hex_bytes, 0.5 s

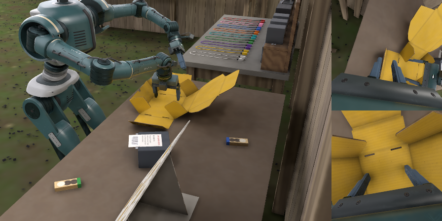R 14 719 1493, 10 94 32, 96 0 -29, 96. L 94 644 1685, 29 79 -53, -26 -47 -84, 28. Base. Camera 747, 0 47 88, 100 -1 0

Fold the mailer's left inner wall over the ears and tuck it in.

7B07F88D18008008001FC7E57A783D6F87FA77BB81800800800
